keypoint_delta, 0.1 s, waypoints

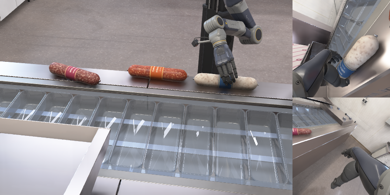R -236 664 1901, 1 99 -16, -98 -2 -19, 96, tips 15 -12 123, 21 106 124, 4 106 125, -13 107 122, -28 104 102. L 343 865 1390, 42 89 -17, 18 10 98, 72, tips 15 -3 124, 21 -90 126, 4 -90 125, -12 -91 122, -28 -92 108. Camera 1811, 0 57 82, 100 1 0

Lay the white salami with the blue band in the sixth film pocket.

R501500500499500499499499499 L497510500499500496498502505t500500501i500500500m500501500r500500500l501500501
